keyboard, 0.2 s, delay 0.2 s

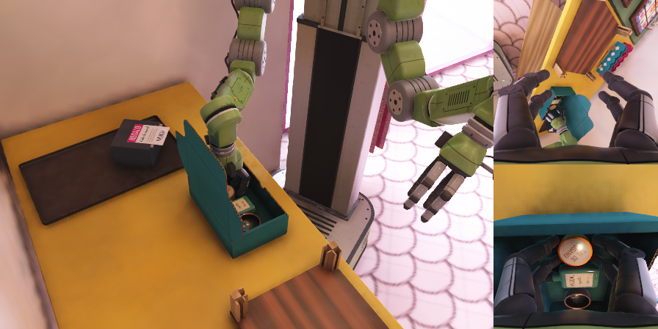R -58 900 832, 0 100 1, 87 0 50, 49, tips 18 -33 146, 18 33 146, -18 33 146, -18 -33 146. L 326 671 593, -52 81 -28, -38 -52 -77, 80, tips 18 48 147, 18 -47 147, -18 -47 147, -18 47 147. Base. Camera 922, 0 69 72, 100 0 0

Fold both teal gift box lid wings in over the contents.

R> d1 r34
